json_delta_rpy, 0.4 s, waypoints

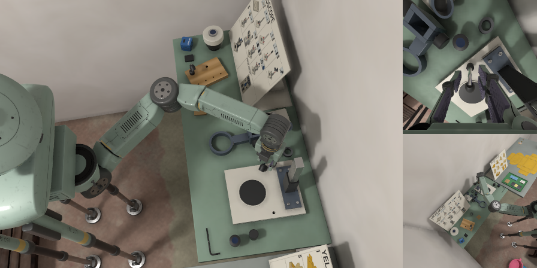R 810 10 101, -4 -1 -100, 77 -64 -2, 36. Base. Camera 647 -413 1295, -4 43 -90, 99 -12 -10

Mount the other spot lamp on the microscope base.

{"arm": {"position": {"x": -24.7, "y": 55.8, "z": 36.8}, "rotation": {"roll": 0.0, "pitch": -0.2, "yaw": 7.2}, "grip": 0.38}, "base": {"forward": 0.0, "left": -0.1, "turn_left": 0.0}}
